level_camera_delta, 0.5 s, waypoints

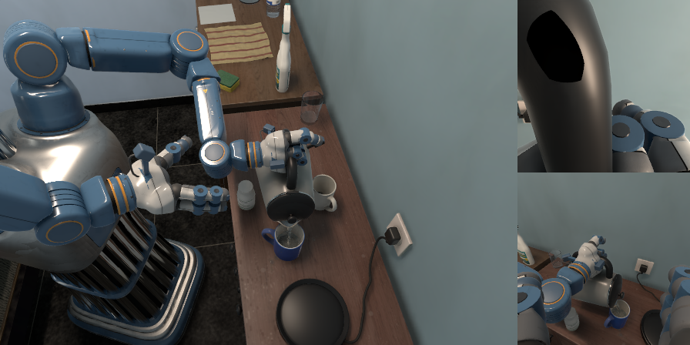R -105 487 338, 84 23 50, 51 0 -86, 115, tips 0 -72 116, 15 70 117, -15 70 117. L 122 599 480, 99 -7 10, -8 -99 13, 0, tips 0 20 119, 16 10 59, -15 9 58. Camera 899, 0 82 57, 100 0 0

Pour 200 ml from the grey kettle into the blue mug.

R499499500500500500500 L500497497502500502512t500500501i501467471m497466471
